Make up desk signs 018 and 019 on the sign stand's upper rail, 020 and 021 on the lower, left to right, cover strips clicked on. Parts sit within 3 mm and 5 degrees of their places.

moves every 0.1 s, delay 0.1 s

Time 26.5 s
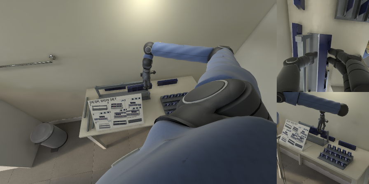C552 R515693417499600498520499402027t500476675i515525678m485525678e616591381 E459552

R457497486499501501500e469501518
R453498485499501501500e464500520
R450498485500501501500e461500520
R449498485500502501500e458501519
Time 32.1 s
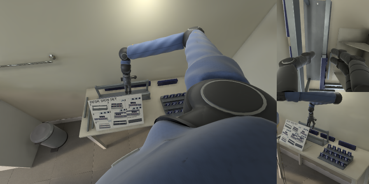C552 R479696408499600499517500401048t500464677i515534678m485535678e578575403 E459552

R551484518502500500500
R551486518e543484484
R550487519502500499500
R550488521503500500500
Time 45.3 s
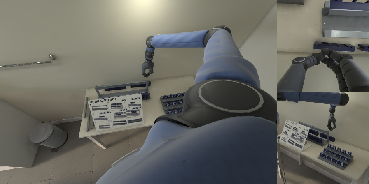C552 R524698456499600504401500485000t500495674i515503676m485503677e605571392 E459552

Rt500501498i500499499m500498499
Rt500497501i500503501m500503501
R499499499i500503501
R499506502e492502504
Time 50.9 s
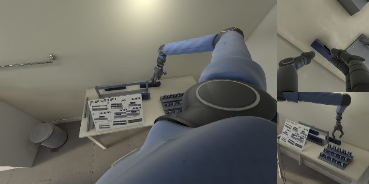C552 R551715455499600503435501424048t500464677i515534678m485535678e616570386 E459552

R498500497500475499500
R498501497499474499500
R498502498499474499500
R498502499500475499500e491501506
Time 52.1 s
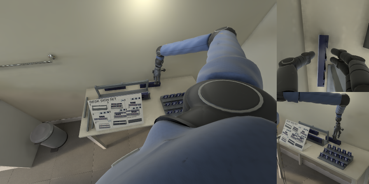C552 R549719456500600500513500401048t500464677i515534678m485535678e610571390 E459552

hold
R499507499
R498516499t500504500i500495500m500496500
R498520499t500505500m500495500
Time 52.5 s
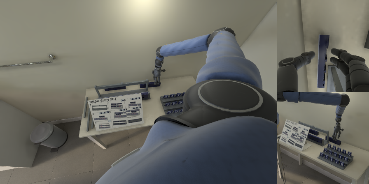C552 R548722456500600500513500401048t500464677i515534678m485535678e609572390 E459552

R499517499t500505500i500495500
R499509498t500505500i500495500m500495500
Rt500505500i500495500m500495500
R501498499t500505500i500495500
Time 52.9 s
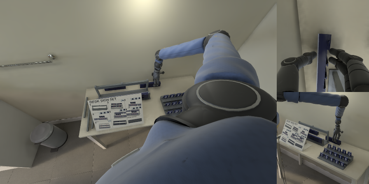C552 R548728456500600500513500401036t500470677i515528678m485529678e606575391 E459552

Rt500505500i500495500m500495500
Rt500499500i500499500m500495500
Rt500507498i500494498m500496499
Rt500520492i500484494m500486495
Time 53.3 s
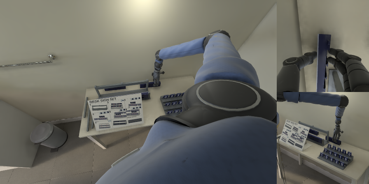C552 R548728456500600500513500401032t500472677i515526679m485525678e606575391 E459552

Rt500532486i500476491m500478491
R500496498t500525489i500481493m500482493
R500487498t500524490i500480493
R499476498
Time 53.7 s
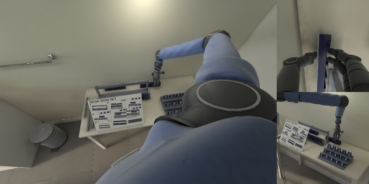C552 R548727456500600500513500401028t500475676i515525678m485524678e606575391 E459552

R495463496e506486499
R490454495t500525490i500479493m500481493
R485448494t500529487i500476491m500478491
R479447494499499500500t500532485i500474490m500475490
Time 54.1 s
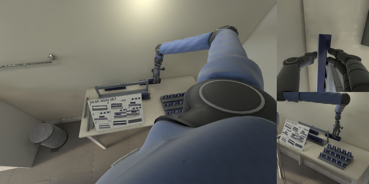C552 R545712455500600501513501401027t500475676i515525678m485524678e611569389 E459552

R474448494t500533484i500472489m500474489
R469451494
R464458493
R458465491499499500500e480493512
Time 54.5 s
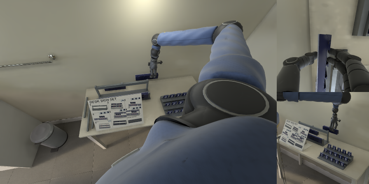C552 R534691453499600501513501401027t500475676i515525678m485524678e612564389 E459552

R452472487498499501500
R449477485
R448483482
R447487482
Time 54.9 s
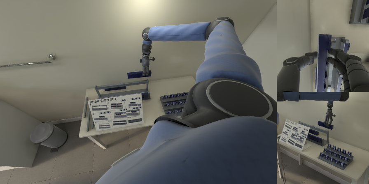C552 R513681448499600499514499401027t500475675i515525678m485524677e604562394 E459552

R447489481499499501500
R447491481e463501515
R447492480e461494515
R446493480499499501500e457492515
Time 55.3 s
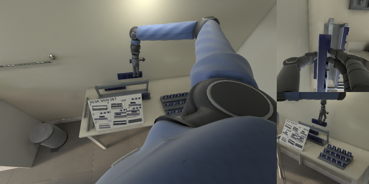C552 R491677440498600498515499401027t500475675i515525678m485524677e590563400 E459552

R446495480e457497513
R446497480e455495512
R447500479e453494511
R447500481499500501500e455497508
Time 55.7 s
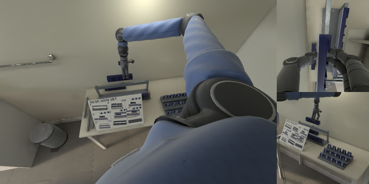C552 R468677432498600498516498401027t500475675i515525678m485524677e571560406 E459552

R450505481e456505506
R454509482e459509504
R465509486e469509502
R477506491
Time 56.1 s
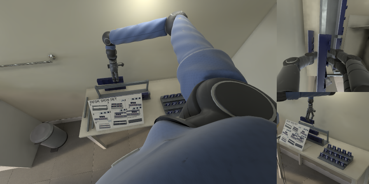C552 R447680425498600496516497401027t500475675i515525678m485524677e552559409 E459552

R489501494
hold
hold
hold
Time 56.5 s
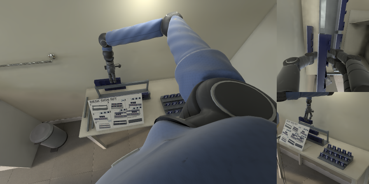C552 R443681424497600497516497401027t500475675i515525678m485524677e546561409 E459552

R500504499501499500500
R501508499502499499500
R501509498
R500507498
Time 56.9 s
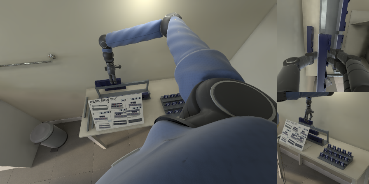C552 R444684424498600498517498401027t500475675i515525678m485524677e545562409 E459552

R500506499
R500505499
R500505499
R500506498
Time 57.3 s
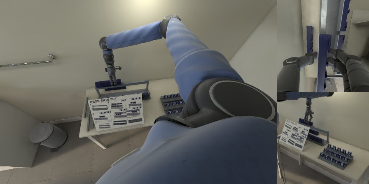C552 R444687424498600498517498401027t500475675i515525678m485524677e545563409 E459552

R500503498
hold
hold
hold
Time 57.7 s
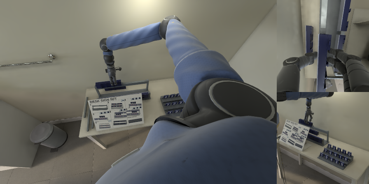C552 R444689424498600498517499401027t500475675i515525678m485524677e545565409 E459552

hold
R500505498
R500512498
R500517499
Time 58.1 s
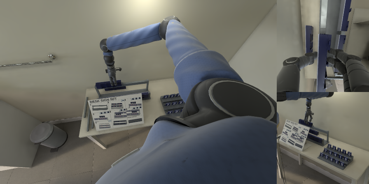C552 R444691424498600498517499401027t500475675i515525678m485524678e544565409 E459552

R499519498t500525490i500479492m500480492
R500518498t500509497i500492498m500493498
R500513498t500499500i500501500m500501500
R500505498t500498500i500502500m500502500
